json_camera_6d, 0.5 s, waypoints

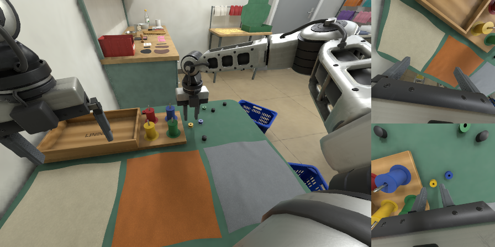R 21 -28 563, -1 74 67, 98 -11 13, 32. L -216 42 274, 0 74 67, 88 -31 35, 110. Base. Head -28 42. Camera 410, 0 -74 -67
{"right": {"position": [0.021, -0.028, 0.563], "rotation": [-0.175, -0.662, 0.728, 0.984, -0.113, 0.134], "gripper": 0.032}, "left": {"position": [-0.216, 0.042, 0.274], "rotation": [-0.467, -0.593, 0.656, 0.884, -0.313, 0.347], "gripper": 0.110}, "base": [0.000, 0.000, 0.000], "head": [-0.488, 0.734]}

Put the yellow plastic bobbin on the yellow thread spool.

{"right": {"position": [0.021, 0.002, 0.590], "rotation": [-0.175, -0.662, 0.729, 0.985, -0.113, 0.134], "gripper": 0.032}, "left": {"position": [-0.216, 0.042, 0.274], "rotation": [-0.467, -0.593, 0.656, 0.884, -0.313, 0.346], "gripper": 0.110}, "base": [0.000, 0.000, 0.000], "head": [-0.485, 0.737]}
